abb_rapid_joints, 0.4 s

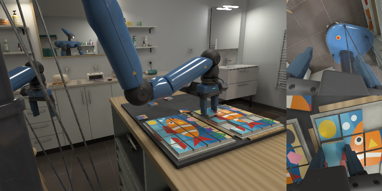R joints 54 12 101 4 -107 -88, 351 -560 917, 11 -4 -99, 58 -81 10, 47. L joints 1 -32 140 0 -109 -1, 235 217 911, 0 0 -100, 0 -100 0, 94. Torso joints 733. Base. Camera -368 -460 1172, 93 25 -25, 25 -97 -6
T_ROB_R: MoveAbsJ [53.7,11.7,101.4,4.0,-107.3,-88.1], vmax, fine, tool0;
T_ROB_R: g_MoveTo 46.9;
T_ROB_L: MoveAbsJ [0.8,-31.5,140.1,0.2,-108.6,-0.8], vmax, fine, tool0;
T_ROB_L: g_MoveTo 94.0;
Set_torso [732.6];
Set_base [0.0,0.0,0.0];

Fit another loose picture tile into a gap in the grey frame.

T_ROB_R: MoveAbsJ [54.1,11.1,99.9,4.4,-105.7,-88.4], vmax, fine, tool0;
T_ROB_R: g_MoveTo 35.9;
